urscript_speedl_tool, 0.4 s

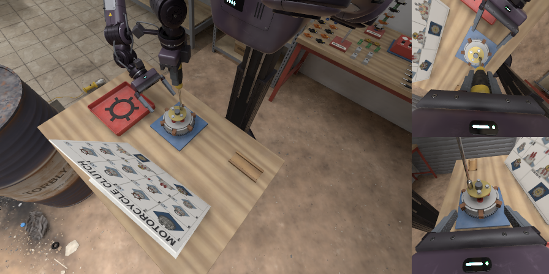R -153 603 488, 64 54 -55, -65 0 -76, 110. L -74 436 450, 0 100 0, 21 0 98, 29. Base. Camera 1539, 4 88 47, 100 -4 0

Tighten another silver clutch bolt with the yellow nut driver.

speedl(in_tool([0.000, 0.000, 0.000, 0.00, 0.00, 0.00]), a=5) # right
rq_move(1) # right
speedl(in_tool([-0.002, 0.005, 0.001, 0.02, 0.01, 1.99]), a=5) # left
rq_move(254) # left
set_base([0.000, 0.000, 0.000])
